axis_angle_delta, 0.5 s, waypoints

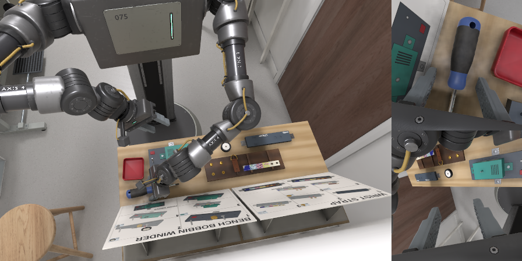R 382 -19 288, 4 60 -80, -5 -80 -60, 50. L 508 -94 21, 0 -42 -91, -100 0 0, 60. Base. Camera 753 -26 1002, -41 15 -90, 24 97 5

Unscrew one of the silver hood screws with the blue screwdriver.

left position: 0.0 0.0 -0.3; rotation: 0.12 -0.03 -0.99 0.5; gripper: 2.0
base: 0.0 0.0 0.0
